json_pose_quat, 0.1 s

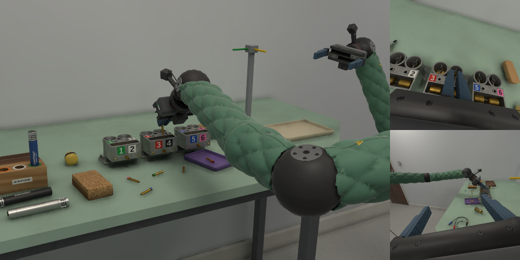R 496 -426 262, 50 86 -7, 86 -49 15, 110. L 971 -131 107, 53 -57 -63, -74 -68 0, 6. Camera 628 1153 497, 18 -94 -30, -98 -20 2
{"right": {"position": [0.496, -0.426, 0.262], "rotation": [0.294, -0.606, -0.410, -0.615], "gripper": 0.110}, "left": {"position": [0.971, -0.131, 0.107], "rotation": [0.171, 0.827, -0.364, 0.393], "gripper": 0.006}}

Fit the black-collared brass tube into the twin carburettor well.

{"left": {"position": [0.968, -0.129, 0.104], "rotation": [0.188, 0.809, -0.356, 0.428], "gripper": 0.000}}
